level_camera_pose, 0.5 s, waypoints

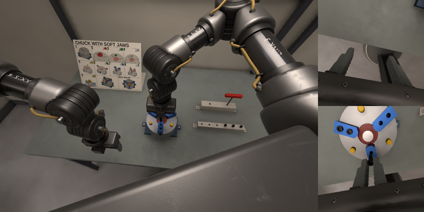R 9 514 289, 0 100 0, 100 0 -10, 11. L -199 537 162, 0 100 0, 100 0 -9, 69. Base. Head -17 56. Camera 1510, 0 83 57, 100 0 0
R502628322500600500600500490011 L450634290500600500600500491069 B500500500 E500500

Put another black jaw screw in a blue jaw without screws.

R502637322500600500599500490000 L450634290500600501600500491069
